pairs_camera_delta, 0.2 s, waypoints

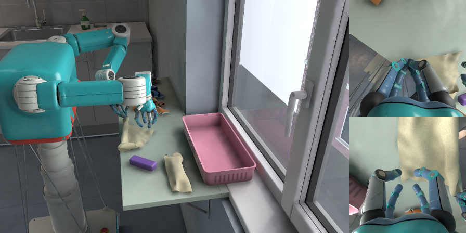R -126 31 1457, 3 88 47, -43 -41 81, 38, tips 0 -26 123, 26 0 123, 0 25 123, -26 0 123. L -249 -10 1569, 32 81 49, 93 -37 -1, 0, tips 0 5 123, 5 0 125, 0 -6 125, -9 0 125. Base. Camera 768, -1 -88 -47

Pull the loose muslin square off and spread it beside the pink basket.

R: position x=+7 y=-3 z=+21 rotation rx=-0.5 ry=-2.4 rz=+0.6 grip=+1 thumb thumb_x=+0 thumb_y=+0 thumb_z=+0 index index_x=+0 index_y=+0 index_z=+0 middle middle_x=+0 middle_y=+0 middle_z=+0 ring ring_x=+0 ring_y=+0 ring_z=+0 | L: position x=+0 y=+1 z=+0 rotation rx=+0.0 ry=-0.1 rz=+0.2 thumb thumb_x=+0 thumb_y=-23 thumb_z=-17 index index_x=-33 index_y=+0 index_z=-30 middle middle_x=+0 middle_y=+35 middle_z=-29 ring ring_x=+34 ring_y=+0 ring_z=-29 | base forward=+0 left=+0 turn_left=+0.0
